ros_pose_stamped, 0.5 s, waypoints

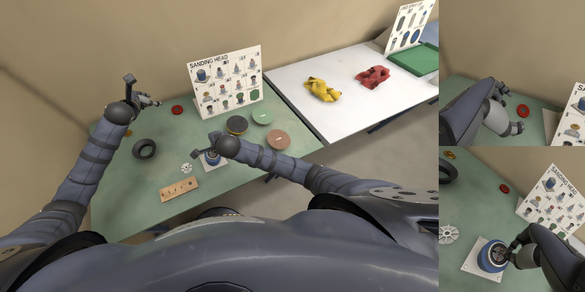R 421 -35 113, 0 0 -100, 99 16 0, 0, tips 15 42 124, 17 55 125, 6 45 63, -10 43 56, -22 41 51. L 628 201 241, 53 -53 -66, -71 -71 0, 40, tips 15 -9 124, 15 -84 125, 6 -43 74, -10 -40 66, -21 -39 60. Base. Camera 115 -10 690, 48 -7 -87, -14 -99 0
right_pose: {position: {x: 0.4213, y: -0.0348, z: 0.1130}, orientation: {x: -0.647, y: -0.762, z: 0.003, w: 0.000}}
right_gripper: {position: 0.0000}
right_thumb: {thumb_x: 0.0153, thumb_y: 0.0420, thumb_z: 0.1240}
right_index: {index_x: 0.0167, index_y: 0.0549, index_z: 0.1254}
right_middle: {middle_x: 0.0065, middle_y: 0.0446, middle_z: 0.0631}
right_ring: {ring_x: -0.0098, ring_y: 0.0428, ring_z: 0.0560}
right_little: {little_x: -0.0220, little_y: 0.0413, little_z: 0.0514}
left_pose: {position: {x: 0.6284, y: 0.2011, z: 0.2415}, orientation: {x: 0.843, y: -0.349, z: 0.378, w: 0.158}}
left_gripper: {position: 0.0398}
left_thumb: {thumb_x: 0.0153, thumb_y: -0.0089, thumb_z: 0.1241}
left_index: {index_x: 0.0150, index_y: -0.0839, index_z: 0.1254}
left_middle: {middle_x: 0.0061, middle_y: -0.0434, middle_z: 0.0742}
left_ring: {ring_x: -0.0097, ring_y: -0.0405, ring_z: 0.0657}
left_little: {little_x: -0.0211, little_y: -0.0389, little_z: 0.0597}
base: {forward: 0.0000, left: 0.0000, turn_left: 0.000}

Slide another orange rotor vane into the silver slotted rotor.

right_pose: {position: {x: 0.4218, y: -0.0355, z: 0.1108}, orientation: {x: -0.647, y: -0.762, z: 0.003, w: 0.000}}
right_thumb: {thumb_x: 0.0161, thumb_y: 0.0523, thumb_z: 0.1206}
right_index: {index_x: 0.0182, index_y: 0.0443, index_z: 0.1215}
right_middle: {middle_x: 0.0065, middle_y: 0.0445, middle_z: 0.0629}
right_ring: {ring_x: -0.0099, ring_y: 0.0422, ring_z: 0.0556}
right_little: {little_x: -0.0215, little_y: 0.0409, little_z: 0.0517}
left_pose: {position: {x: 0.6285, y: 0.2011, z: 0.2415}, orientation: {x: 0.843, y: -0.349, z: 0.378, w: 0.158}}
left_gripper: {position: 0.0396}
left_thumb: {thumb_x: 0.0144, thumb_y: -0.0088, thumb_z: 0.1241}
left_index: {index_x: 0.0150, index_y: -0.0840, index_z: 0.1254}
left_middle: {middle_x: 0.0062, middle_y: -0.0434, middle_z: 0.0743}
left_ring: {ring_x: -0.0098, ring_y: -0.0405, ring_z: 0.0657}
left_little: {little_x: -0.0209, little_y: -0.0389, little_z: 0.0598}
